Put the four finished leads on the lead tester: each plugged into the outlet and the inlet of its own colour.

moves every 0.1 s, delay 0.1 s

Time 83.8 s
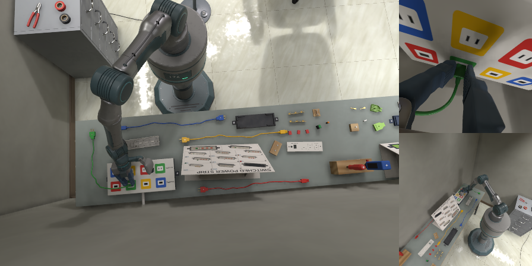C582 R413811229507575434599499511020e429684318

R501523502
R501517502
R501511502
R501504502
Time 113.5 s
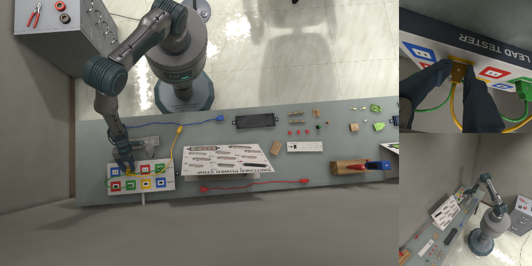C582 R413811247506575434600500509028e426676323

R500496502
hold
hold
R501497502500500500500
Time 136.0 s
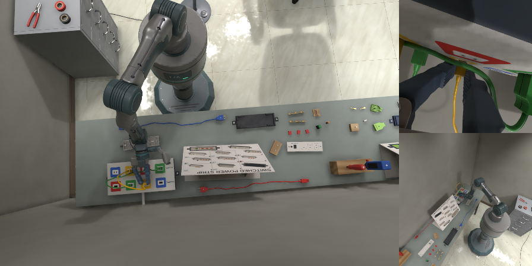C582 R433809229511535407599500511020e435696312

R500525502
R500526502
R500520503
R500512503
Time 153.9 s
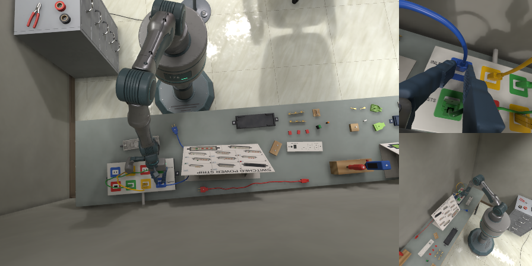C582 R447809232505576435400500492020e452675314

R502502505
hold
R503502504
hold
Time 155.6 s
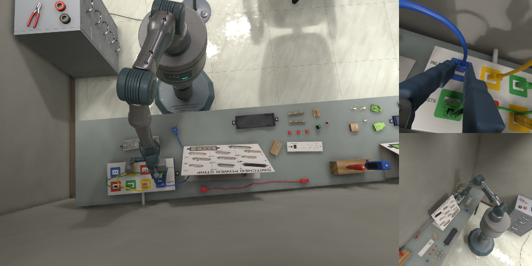C582 R448809231505577436400499492020e452675314

R498501498
R498501500
R497501500
R496501500
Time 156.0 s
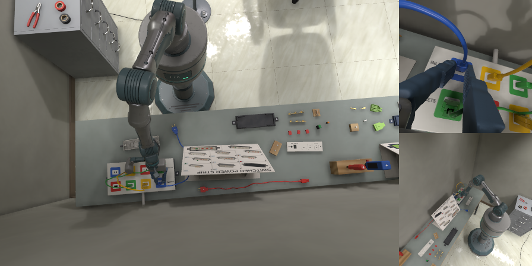C582 R447809231505577436400500492020e452675314

R495501502
R495501503
R495501504
R495501504
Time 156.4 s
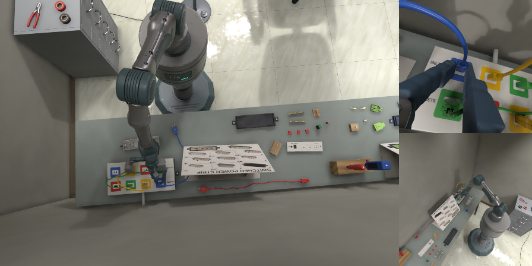C582 R447809231506576435400500491020e451675314

R497501502
R498501501
R499502501
R499503501500501501500
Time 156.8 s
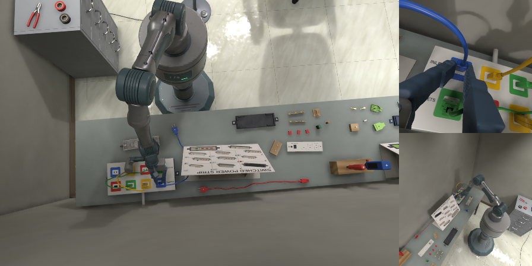C582 R447809232506576436400500491020e452675314

hold
hold
R499502501
R500502502
R500502502500500501500
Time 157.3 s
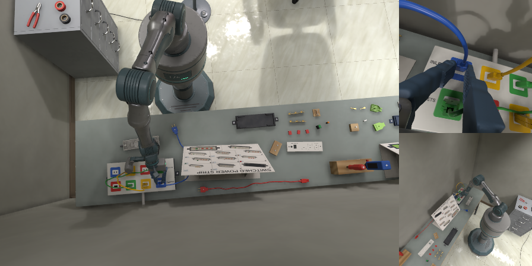C582 R447809232505576436400500492020e452675314

R501502502
R501502502500499500500
hold
R502501503
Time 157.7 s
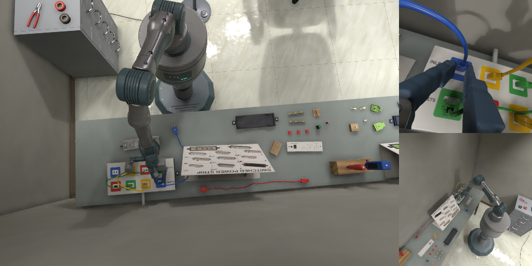C582 R447809232505576436400500491020e452675314

R503501503
R504502503
R505502503
R506502503
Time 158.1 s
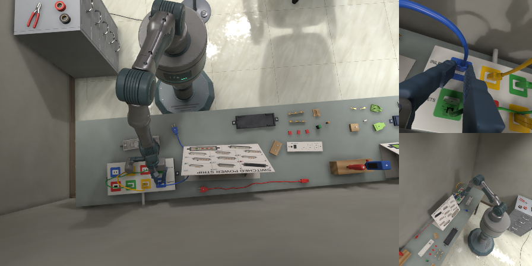C582 R447809232505576435400499492020e452675314

R507502503
R508502502
R505503501500500500500
R501499501
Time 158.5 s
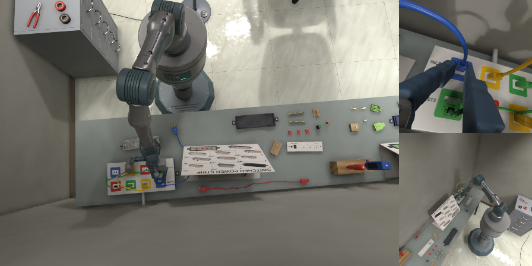C582 R448809232504576436400498492020e453675314

hold
hold
hold
hold
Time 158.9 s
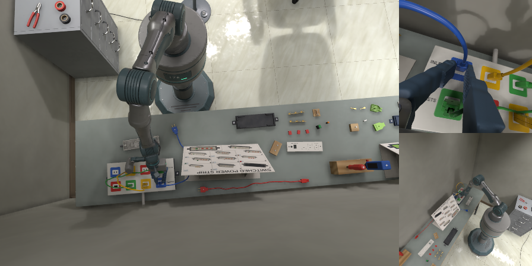C582 R448809232504577436400499492020e453674314

R502506501
R502514501
R502521501
R502524501
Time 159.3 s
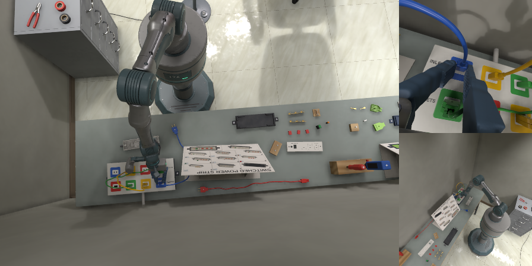C582 R447810231505576435400499492020e452677313

R502528502
R502526502
R502520502
R502512502
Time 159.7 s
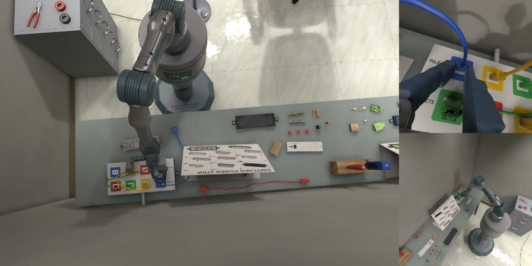C582 R448812231506574433400500491020e451679313

R502505502
R502499502
R502497502
hold
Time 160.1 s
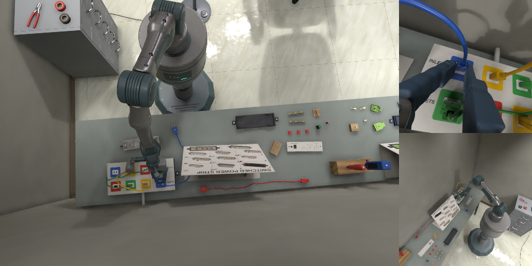C582 R448811231504577436400499492020e452677313

hold
R502497502499500501513
hold
hold
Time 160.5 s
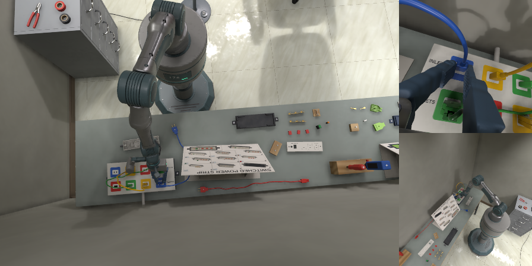C582 R448811231504577436400498493022e453676314

hold
hold
hold
R501483510499497501508
R500468519498493503500
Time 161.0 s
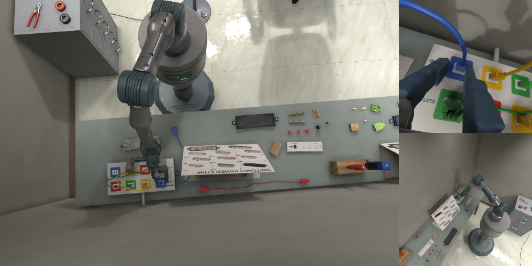C582 R448811232504577436400498492038e452674314

R500459524497484506500
R501464524496475509500
R503470523496470511500
R506475524496469511500
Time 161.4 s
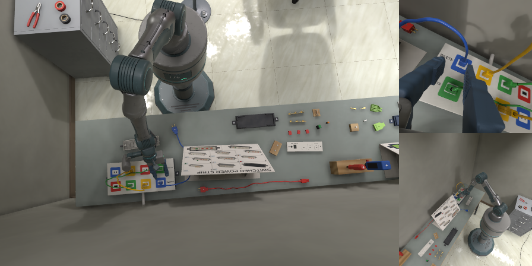C582 R448795242515575435408486463041e448662323

R510479527496468510500
R512483529497468509500
R514488530498468509500
R515492530498468508500
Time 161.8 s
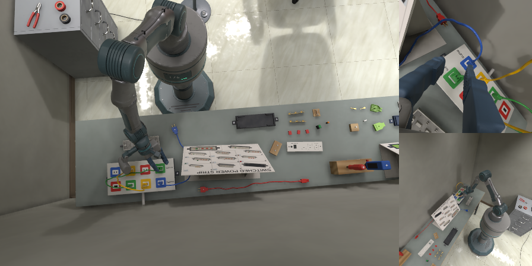C582 R451789251530575441431474432041e445655329

R516497530499468508500
R517500529499467507500
R518503528499467507500
R517505528500467507500
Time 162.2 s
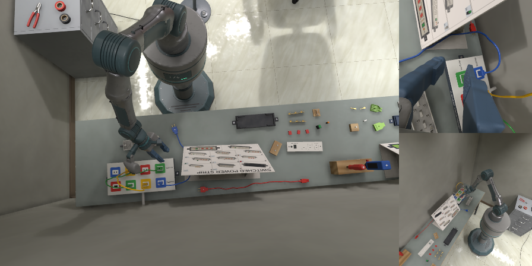C582 R458788262545578456471467410041e443653331

R516507526500468507500
R516508525500468506500
R516509524501468506500
R514509524501467507500
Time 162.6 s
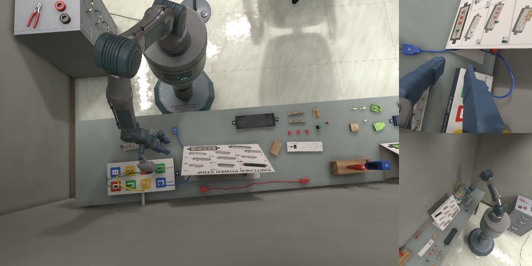C582 R465792273552583481521466408041e445655329

R513510524501468507500
R513510523501468507500
R512510522502468507500
R511510520502468507500
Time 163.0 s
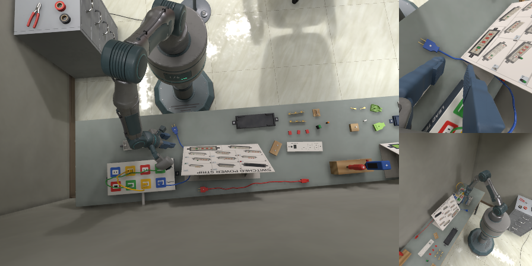C582 R469796281548588502558470424041e451658325

R509511520503468507500
R509511520503468507500
R508511519504468507500
R507511518504468507500
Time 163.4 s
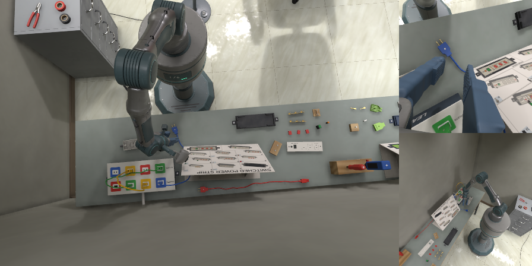C582 R473801288533591524588480456041e459661321

R505513517505468508500
R504513516505469508500
R503515514505469508500
R502517513506469508500
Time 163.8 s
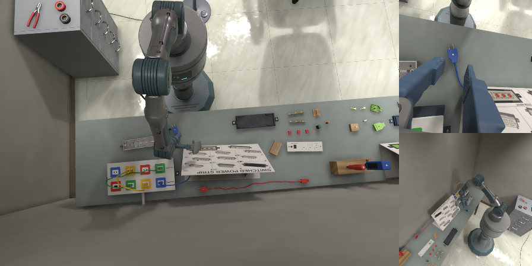C582 R475807295505591541600493503041e471667317

R500522511506472508500
R498523509506477507500
R498516505504486504500
hold
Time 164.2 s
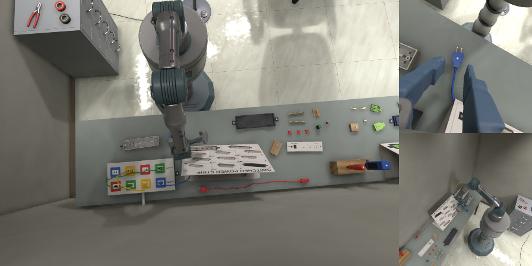C582 R474815298483587547594500535041e480676313

hold
hold
hold
hold
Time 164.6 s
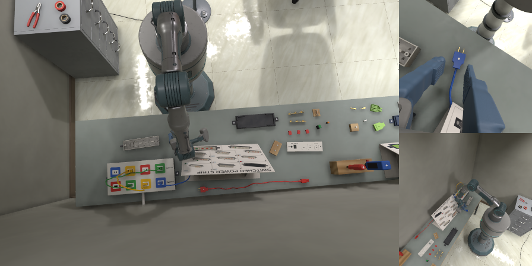C582 R474816298483587546594500535041e480676313

R499499501
hold
R499499501
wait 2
R498512505
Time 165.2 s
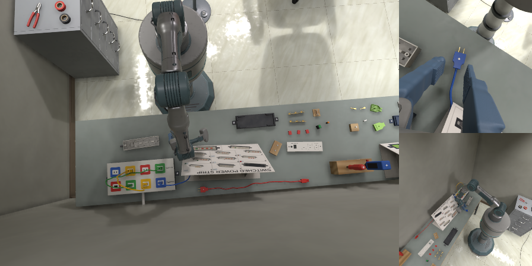C582 R474816298483587546594500535041e480676313

R496523509500500501500
R493523514
R491512515
R493506513500499500500
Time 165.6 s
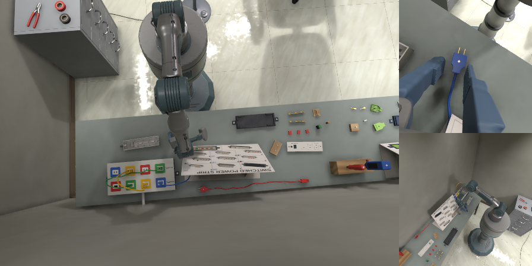C582 R472823303482587547594501535041e479681310

R496506507
hold
hold
R500502501500500500477
hold
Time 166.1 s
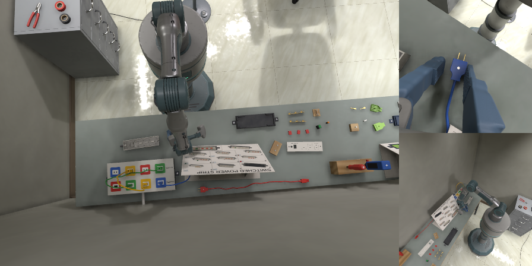C582 R471825304482586547593500536041e479681310

hold
hold
hold
hold
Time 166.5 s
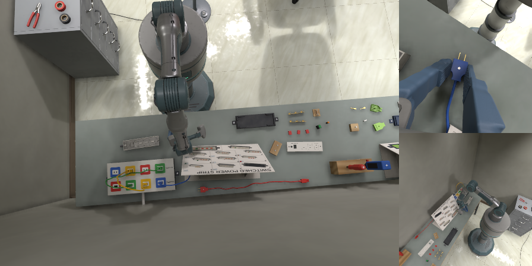C582 R471825304482586547593500536028e479682310

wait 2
R499484499494499500500
R495467497488497499500
R483454491481498498500
R469456485476501497500
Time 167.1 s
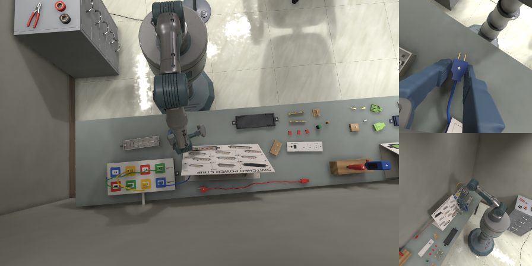C582 R470817303481591537592503538028e477667317

R455466478474505496500
R447478474473508496500
R442490473474509495500
R441495472474510495500
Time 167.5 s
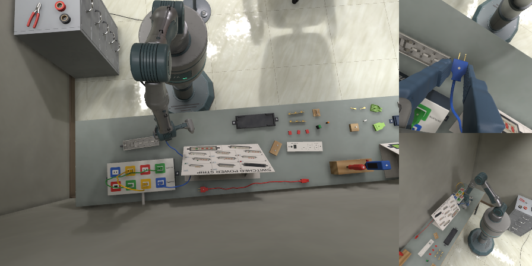C582 R449805293489599499596510526028e460653328

R441498473475510495500
R441498472475510494500
R440497471474509494500
R439496470474508493500
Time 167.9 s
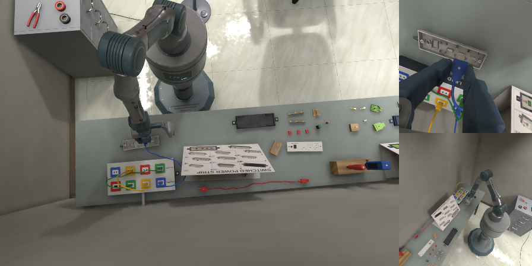C582 R425805282496594467599508510028e440654332

R440497469473507494500
R443498466472506493500
R448498460471503494500
R454498455471500494500
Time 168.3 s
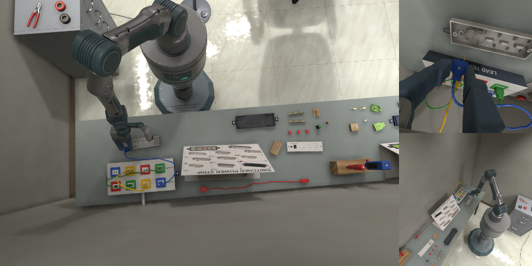C582 R405804270500579439600501501028e419665335

R467498452474497496500
R480498452478495498500
R493499457485495501500
R500500465490496502500
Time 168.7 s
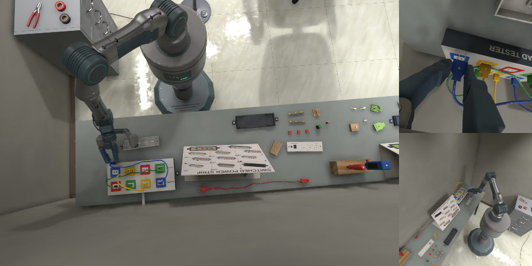C582 R392803252507555417600497506028e410681332

R503500480495498502500
R503499492498499501500
hold
hold
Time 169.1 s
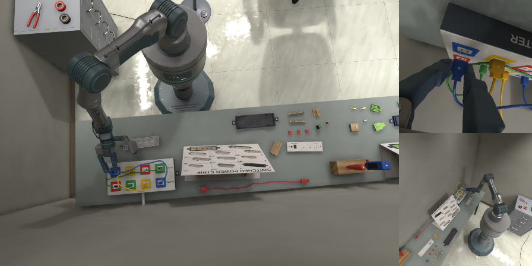C582 R392803244508550414600499509028e410684330

hold
hold
R501499501
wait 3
R502501501499500500500
R502503500
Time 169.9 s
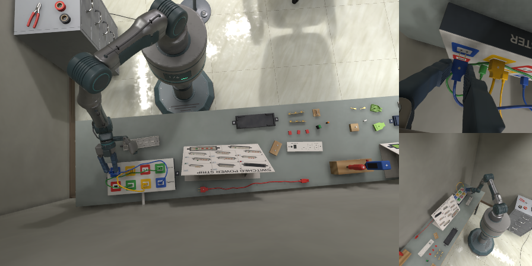C582 R393804244508550414600499509028e410684330

R502507500499499500500
R501509501
R501507502
hold
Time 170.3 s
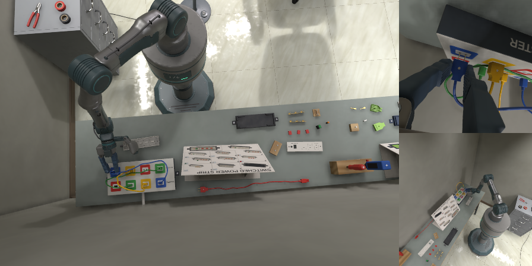C582 R393806244509548413599500510028e409688329

hold
hold
R501507501
R501513501
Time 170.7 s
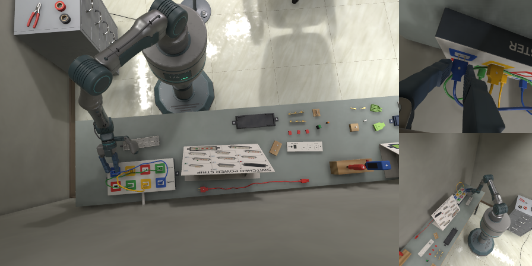C582 R393807244509548413599500510028e409688329

R501518501
R501518501
R500521501
R500522501
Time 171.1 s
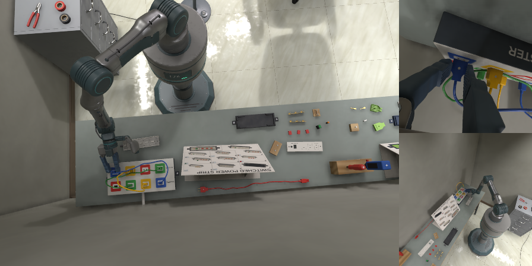C582 R393809244509546412599501510028e408692328

R501514501
R501508501
R501503501
R501498501
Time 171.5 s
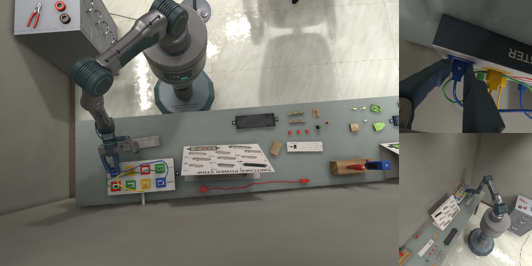C582 R393809244509548413599500510028e409691328

R501497501
hold
hold
R500497502500500500513
hold
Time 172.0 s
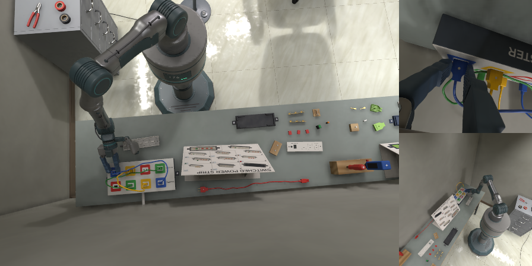C582 R393809244509549413600499510028e409690328

hold
hold
hold
hold
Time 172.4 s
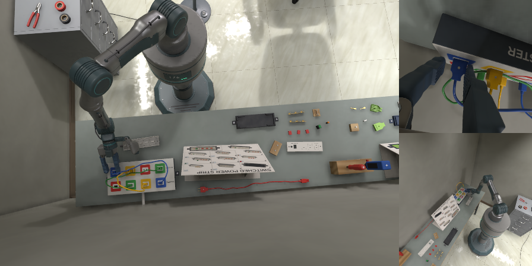C582 R393809244509549413599499510041e409690328

R503489516503502501492
R507478531506502502500
R521467538510501506500
R536464533513498510500
